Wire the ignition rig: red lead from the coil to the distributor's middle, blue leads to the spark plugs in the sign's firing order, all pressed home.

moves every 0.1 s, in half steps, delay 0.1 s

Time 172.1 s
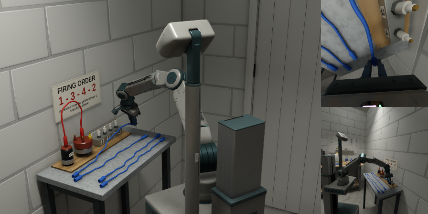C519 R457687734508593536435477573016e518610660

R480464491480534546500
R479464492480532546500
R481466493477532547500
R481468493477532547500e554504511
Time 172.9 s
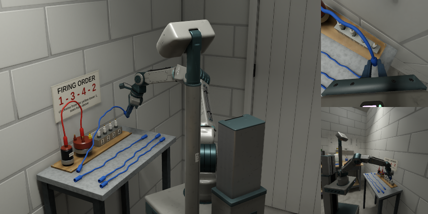C519 R448674732453586518498479598016e539609662

R476478498478530545500
R472482500479530544500
R453494505484524535500
R437506512489516526500
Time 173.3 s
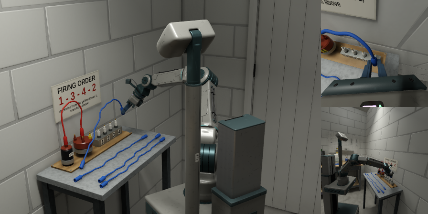C519 R442670732432570519522495597016e546612664

R443514515494510515500
R462510510498506508500
R482504503
R495502501500500500500
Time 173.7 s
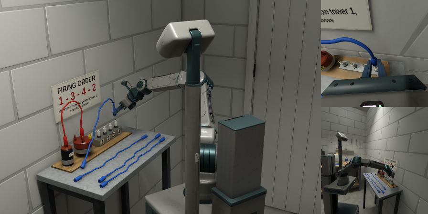C519 R432672734427565521527500596016e541616668

hold
R501500498
hold
hold
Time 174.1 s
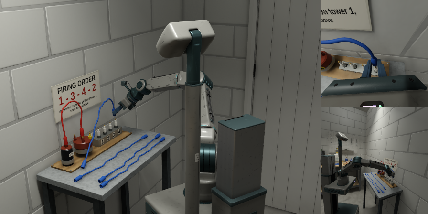C519 R432672734427566520527500596016e541616668

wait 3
R505510499501500503500
R508520498
R507520500501500503500
R503518499
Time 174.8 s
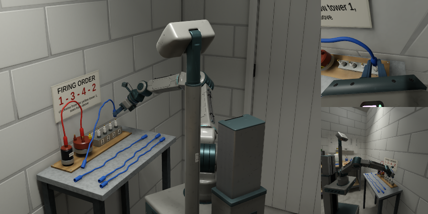C519 R433675734427565521527500596016e543618668

R503516499
R502516501
R500516500
R498518499
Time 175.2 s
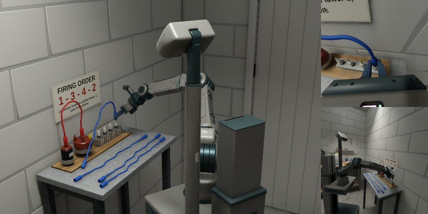C519 R434679734426564521527500596016e543619669

R498518499
R501522498
R501528498
R501534498
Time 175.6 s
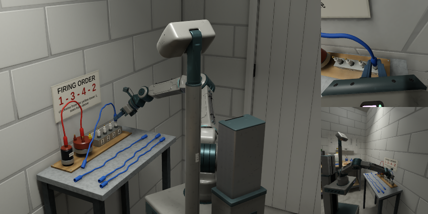C519 R434681734425563522527499596016e544620670

R501542498
R500548500
R501542498
R501540498
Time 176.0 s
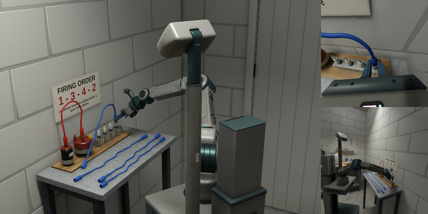C519 R434682734424561523527499596016e544622671

R501528498
R501514498
R501506498
R501498498
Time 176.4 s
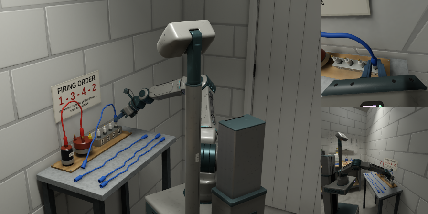C519 R434682734425563522527499596016e544621670

R501496498
hold
hold
hold
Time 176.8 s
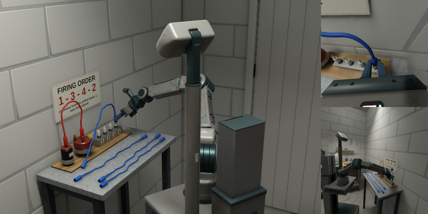C519 R434682734426564521527500596016e543620670

hold
hold
hold
hold
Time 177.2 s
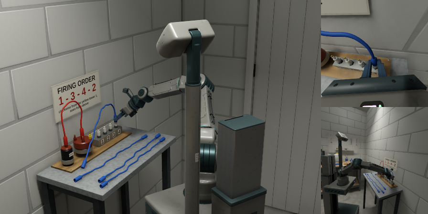C519 R434682734426564521527500596016e543620670

hold
R501498498
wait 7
R500500500500500500510
R500500500500500500509
hold
hold
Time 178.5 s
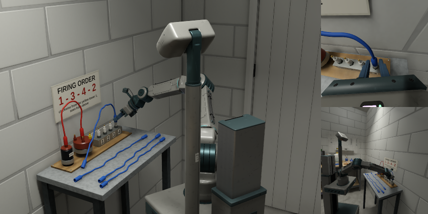C519 R433682734426564521527499596025e543620670

R505498499
R520488493
R540476484498502499500
R553468464494506499500
